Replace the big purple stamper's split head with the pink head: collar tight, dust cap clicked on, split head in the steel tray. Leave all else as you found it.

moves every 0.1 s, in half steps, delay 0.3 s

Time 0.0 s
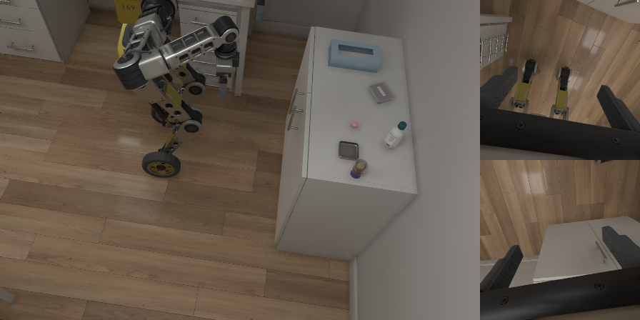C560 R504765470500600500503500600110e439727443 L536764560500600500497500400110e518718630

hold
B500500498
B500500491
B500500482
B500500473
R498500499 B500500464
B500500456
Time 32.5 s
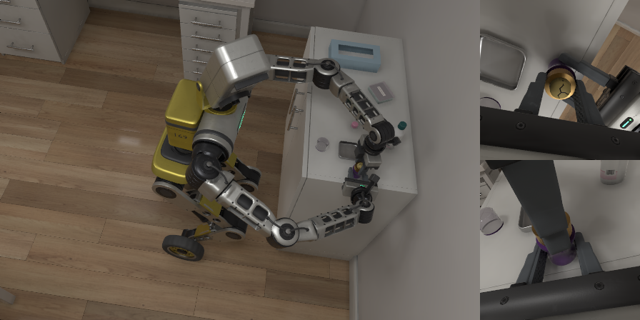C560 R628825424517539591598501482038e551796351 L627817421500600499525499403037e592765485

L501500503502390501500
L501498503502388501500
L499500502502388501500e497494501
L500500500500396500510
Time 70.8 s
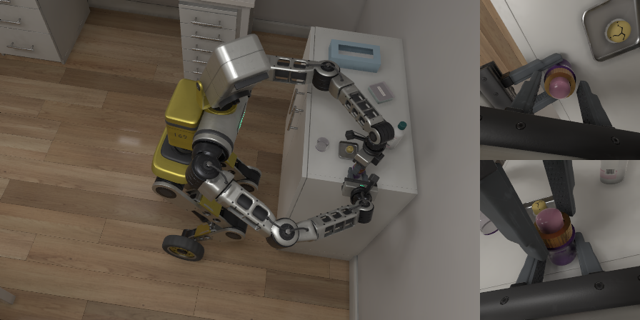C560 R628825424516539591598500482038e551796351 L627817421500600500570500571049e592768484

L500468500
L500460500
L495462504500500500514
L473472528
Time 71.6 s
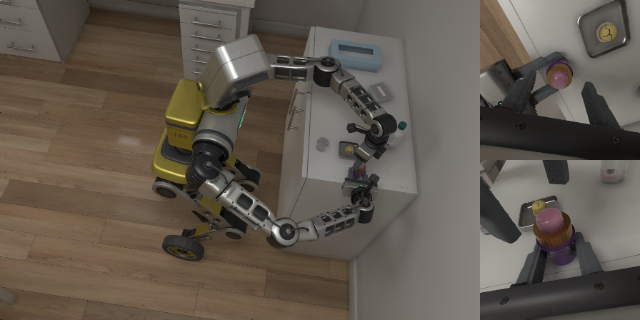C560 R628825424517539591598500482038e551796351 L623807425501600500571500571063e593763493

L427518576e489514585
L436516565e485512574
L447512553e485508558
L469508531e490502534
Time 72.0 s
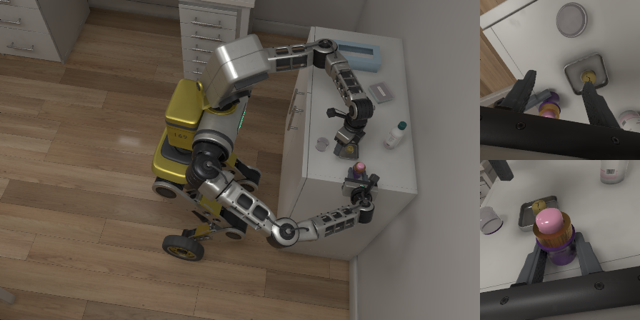C560 R628825424517539591598500482038e551796351 L608809441501600500571499571063e591765513

hold
hold
hold
L500542500
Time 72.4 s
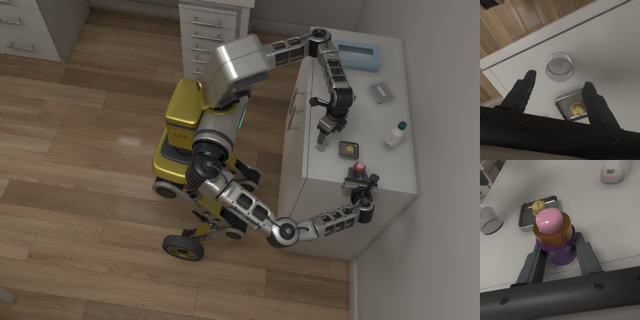C560 R628825424517539591598500482038e551795351 L599811450501600500571500571063e589766522

L501578498
L500568500
L498536499
L500514500
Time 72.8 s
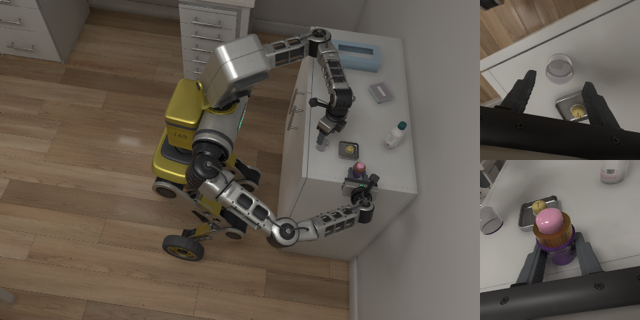C560 R628825424517539591598500482038e551796351 L599818450500600500571500571063e589770522

L500504500
hold
L500500500500500500460
L500500500500500500460
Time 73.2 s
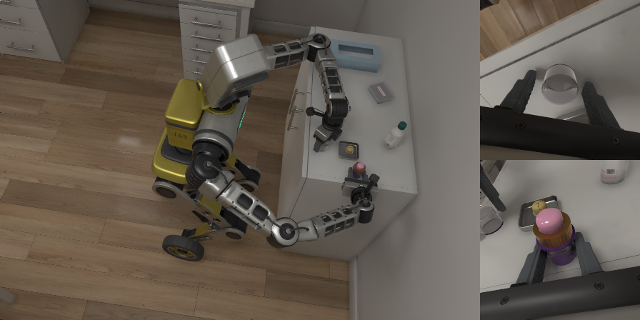C560 R628825424517539591598500482038e551796351 L599825450500600500571500571063e589772522

L500500500500500500460
L500498500500500500490
L500498500500500500490
L500500500500500500490
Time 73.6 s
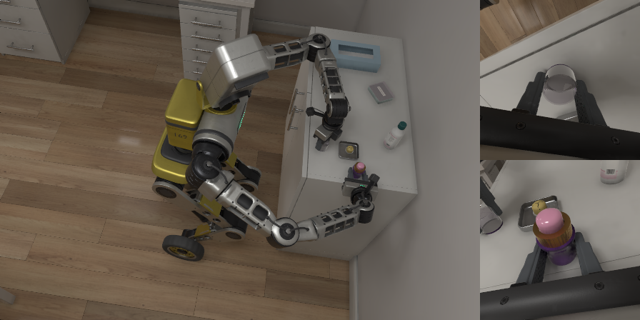C560 R628825424517539591598500482038e551796351 L599825450500600500571500571040e589772522

L500500500500500500490
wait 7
L500468500
L501436498
L507418492500498500500
L516418484502494501500e504456472
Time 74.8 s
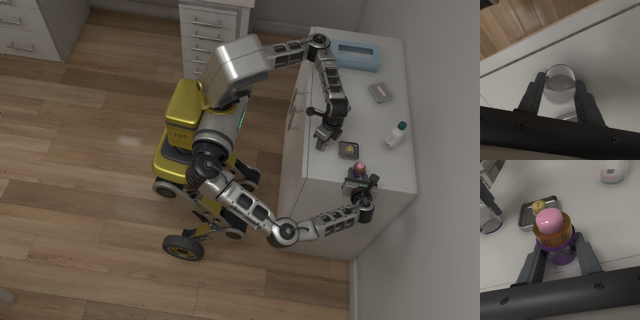C560 R628825424517539591598500482038e551796351 L599825450500600500571500571039e589772522

L536430465502494501500e508458454
L554450445500494500500
L565474433500494500500
L570492429498494499500
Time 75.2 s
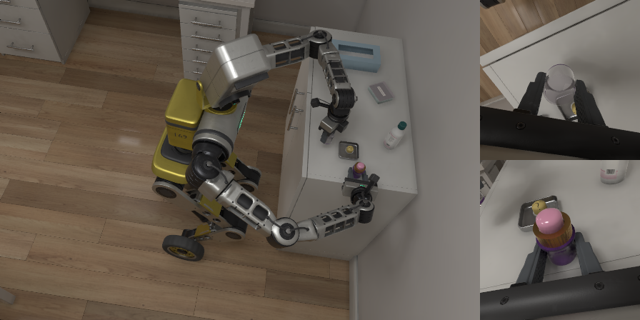C560 R628825424517539591598500482038e551796351 L600809448500600500569500572039e590765519

L571502427498494499500
L569510431499494497500
L559518441499494497500
L546528455
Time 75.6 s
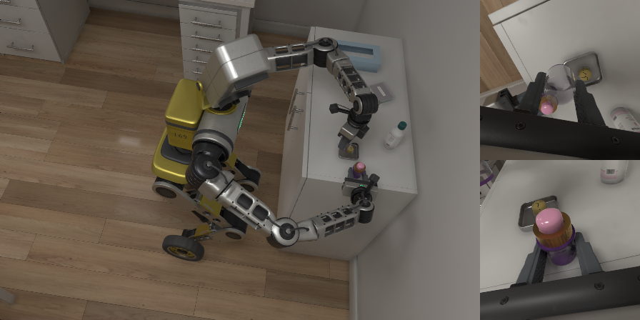C560 R628825424517539591598500482038e551796351 L615802433499600500566501575039e592761497

L525534475501498498500
L509534492e499510490
L503522499
hold
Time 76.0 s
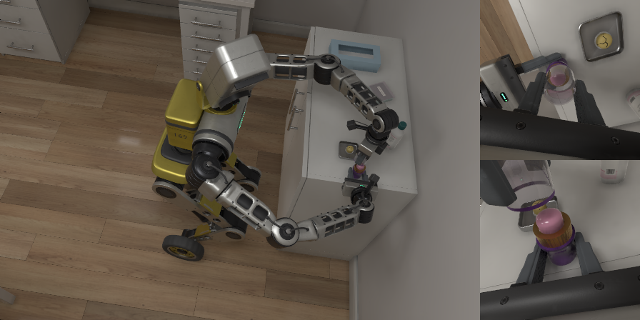C560 R628825424517539591598500482038e551796351 L627806422499600500563501578039e591763483

hold
hold
L499504502
L499508502
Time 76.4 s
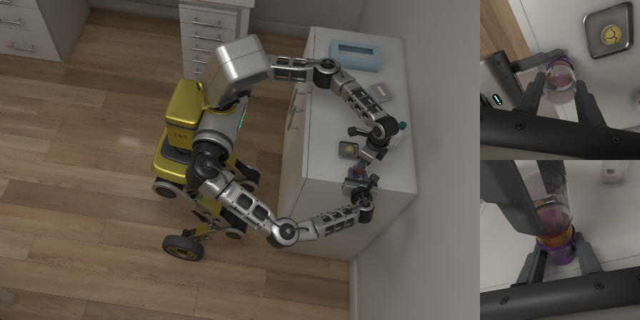C560 R628825424517539591598500482038e551796351 L627809421500600501563500578041e591764483

L500514500
L500516500
L500512500498500499500
hold
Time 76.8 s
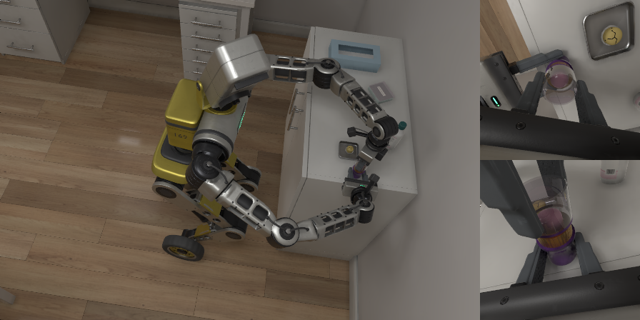C560 R628825424517539591598500482038e551796351 L627811421500600501563500578042e592765483

hold
hold
L500506500
L500512500
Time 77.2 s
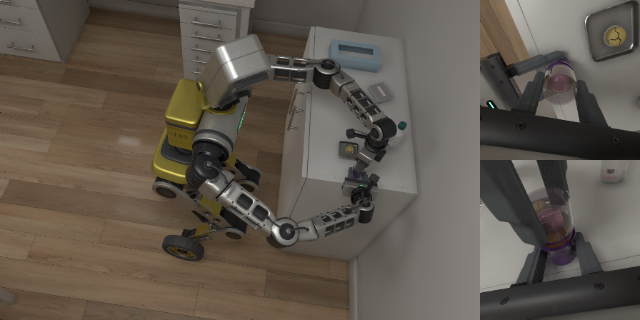C560 R628825424517539591598500482038e551796351 L627813421500600500563500578042e592766484

L500516500
L500514500
L500516500
L500520500
L500520500
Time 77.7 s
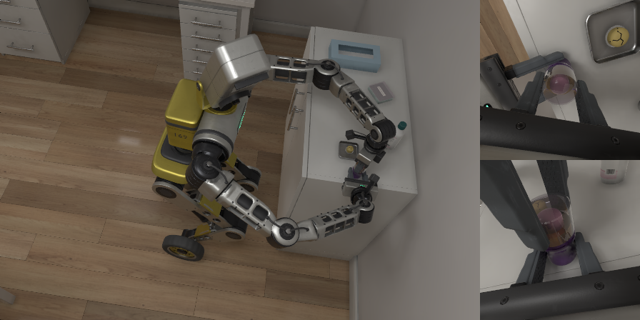C560 R628825424517539591598500482038e551796351 L627815421500600500563500578042e592767484

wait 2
L500508500
L500498500
L500496500
hold
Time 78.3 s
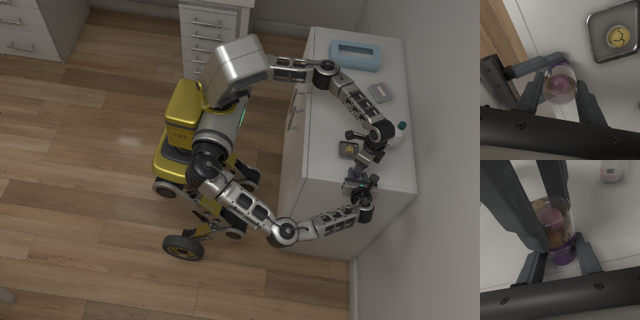C560 R628825424517539590598500482038e551796351 L627815421501600500563500578042e592767484

hold
hold
hold
hold
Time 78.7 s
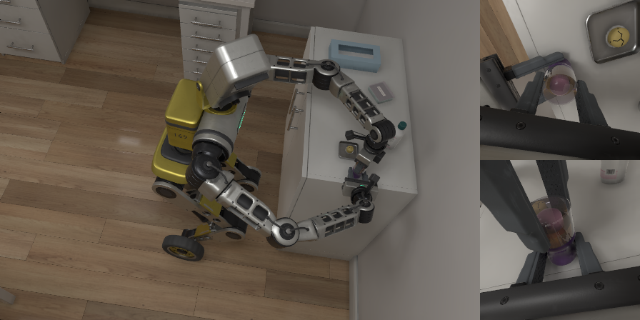C560 R628825424517539591598500482038e551795351 L627815421500600500563500578042e592767484

L500500500
R500502500498500499532 L500502500499500502523
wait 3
R499498497 L500498500
R496492479 L500478500
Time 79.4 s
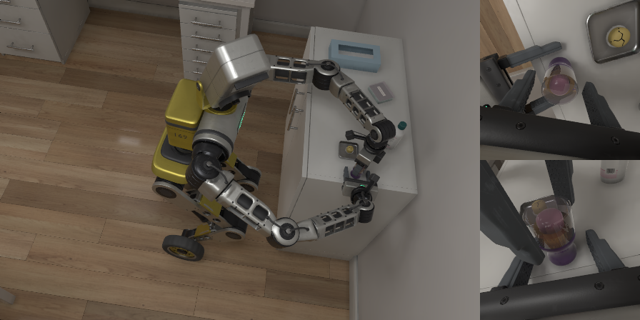C560 R628825424517540590598500482070e551795351 L627815421500600499563501578065e592767484

R491484458 L497454501
R490474444 L494436503
R489466439 L492428507e494456499
R489458439 L480428514
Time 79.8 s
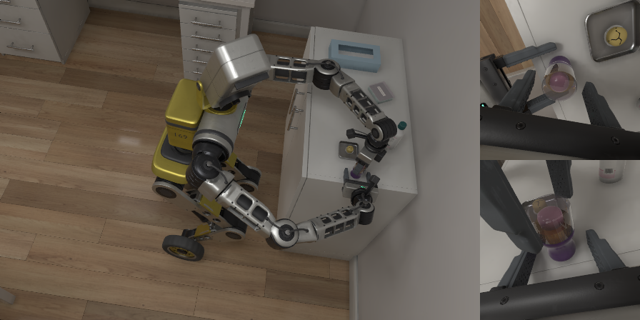C560 R627823419517540590598500482070e549795348 L627810421500600499563501578065e592765484

R489454446 L472436521
R492458457 L468452523
R494466467e491478483 L469468522502500501500
R496480482e496484491 L481484512
